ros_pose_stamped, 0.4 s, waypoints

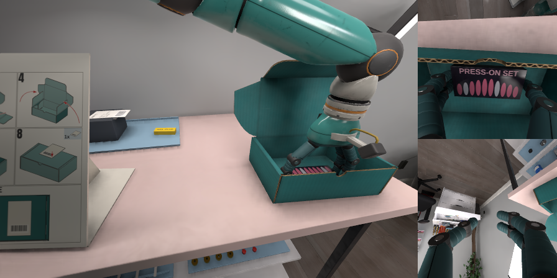R 492 -206 963, 70 0 -71, -1 100 -1, 33, tips 0 -26 146, 12 24 146, -12 25 147. L 542 97 821, 4 4 -100, -77 64 0, 120, tips 0 70 145, 12 -67 146, -12 -67 147. Base. Head 45 28. Camera 173 64 1064, 62 62 -47, 71 -71 0
right_pose: {position: {x: 0.4918, y: -0.2057, z: 0.9625}, orientation: {x: -0.007, y: 0.925, z: 0.000, w: 0.379}}
right_gripper: {position: 0.0330}
right_thumb: {thumb_x: 0.0000, thumb_y: -0.0256, thumb_z: 0.1456}
right_index: {index_x: 0.0115, index_y: 0.0244, index_z: 0.1461}
right_middle: {middle_x: -0.0115, middle_y: 0.0247, middle_z: 0.1466}
left_pose: {position: {x: 0.5421, y: 0.0970, z: 0.8211}, orientation: {x: -0.426, y: 0.904, z: 0.012, w: 0.027}}
left_gripper: {position: 0.1200}
left_thumb: {thumb_x: 0.0000, thumb_y: 0.0703, thumb_z: 0.1454}
left_index: {index_x: 0.0115, index_y: -0.0668, index_z: 0.1463}
left_middle: {middle_x: -0.0115, middle_y: -0.0667, middle_z: 0.1468}
base: {forward: 0.0000, left: 0.0000, turn_left: 0.000}
head: {pan: 0.785, tilt: 0.488}

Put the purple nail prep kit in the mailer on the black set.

right_pose: {position: {x: 0.4917, y: -0.2057, z: 0.9631}, orientation: {x: -0.007, y: 0.925, z: 0.000, w: 0.380}}
right_gripper: {position: 0.0331}
right_thumb: {thumb_x: 0.0000, thumb_y: -0.0259, thumb_z: 0.1457}
right_index: {index_x: 0.0115, index_y: 0.0247, index_z: 0.1461}
right_middle: {middle_x: -0.0115, middle_y: 0.0251, middle_z: 0.1460}
left_pose: {position: {x: 0.5377, y: 0.1006, z: 0.9024}, orientation: {x: -0.433, y: 0.899, z: 0.027, w: 0.061}}
left_gripper: {position: 0.1261}
left_thumb: {thumb_x: 0.0000, thumb_y: 0.0753, thumb_z: 0.1453}
left_index: {index_x: 0.0115, index_y: -0.0738, index_z: 0.1463}
left_middle: {middle_x: -0.0115, middle_y: -0.0727, middle_z: 0.1468}
base: {forward: 0.0000, left: -0.0002, turn_left: 0.000}
